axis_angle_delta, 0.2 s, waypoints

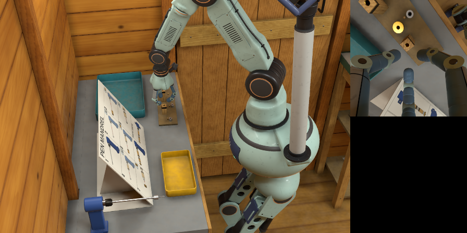R 333 -241 100, -1 -16 -99, -31 94 -15, 30, tips 0 -23 146, 20 12 146, -20 11 146. Base. Camera 408 1253 1219, -6 -77 -63, -99 11 -3

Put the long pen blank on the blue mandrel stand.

position: -0.5 -6.1 -0.4; rotation: 0.40 -0.10 -0.91 14.8; gripper: 3.0; index: 0.0 0.0 0.0; middle: 0.0 0.0 0.0
base: 0.0 0.0 0.0
